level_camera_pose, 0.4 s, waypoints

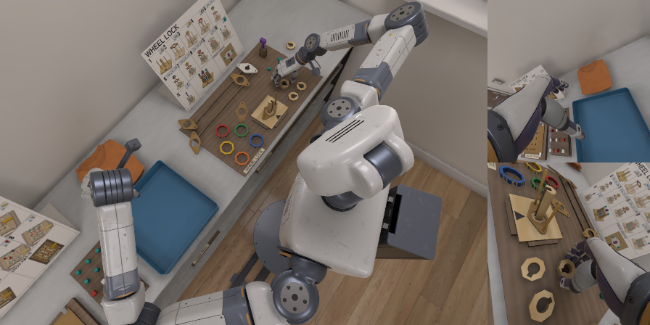R 149 1007 731, 0 100 0, -99 0 -13, 39, tips 15 20 124, 21 74 125, 4 75 125, -12 69 122, -27 71 110. L -371 697 181, 0 100 0, 94 0 -35, 96, tips 15 12 123, 21 -106 124, 4 -106 125, -13 -107 122, -28 -104 102. Base. Camera 1880, -3 94 33, 100 3 0
R537752433500600500401500487039t500500500i500500500m500500500r500500500l500500500 L407674295500600500594500465096t500500500i500500500m500500500r500500500l500500500 B500500500

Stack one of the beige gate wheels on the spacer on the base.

R525724408500600500401500486025t501506499i500496500m500498500
